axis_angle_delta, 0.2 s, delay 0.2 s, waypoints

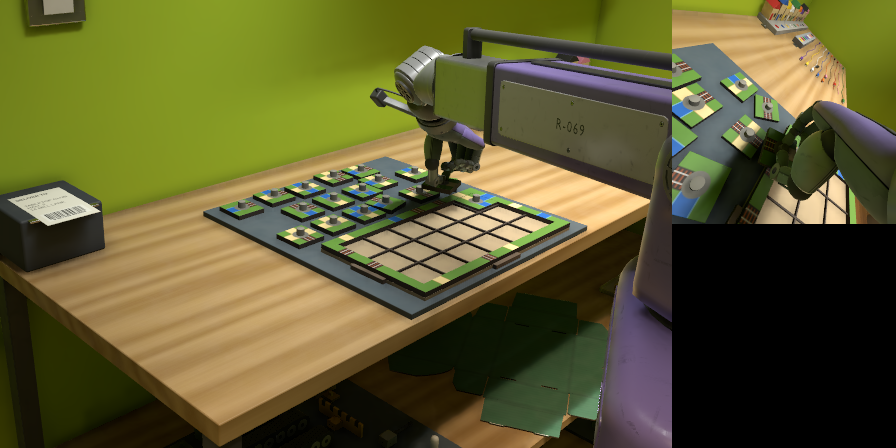R 430 -553 45, 1 0 -100, -34 -94 0, 0, tips 18 35 104, 19 58 104, 7 34 78, -8 29 71, -18 31 64. Camera 172 699 517, 30 -87 -40, -94 -35 4

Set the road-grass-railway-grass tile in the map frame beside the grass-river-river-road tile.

position: -2.8 3.2 -0.9; rotation: 0.01 0.05 -1.00 15.3; thumb: 0.0 0.0 -0.1; index: 0.1 -0.3 -0.1; middle: 0.0 0.0 0.1; ring: 0.0 0.0 -0.1; little: 0.0 0.0 0.1
